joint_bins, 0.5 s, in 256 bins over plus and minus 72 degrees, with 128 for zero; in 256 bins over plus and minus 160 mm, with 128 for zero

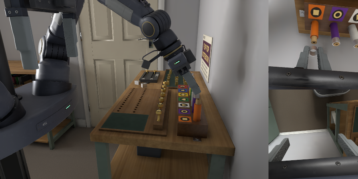R joints -23 2 -16 101 -20 80 11, 377 -253 1091, 0 0 -100, 0 100 0, 110. L joints -40 54 -29 78 -16 29 34, 648 20 951, 55 0 -84, -1 100 0, 18. Torso joints 499. Base. Camera 589 -552 1136, -21 92 -32, 98 21 -3

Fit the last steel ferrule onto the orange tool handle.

128 128 128 128 128 128 128 255 129 131 128 129 128 124 129 24 128 128 128 128
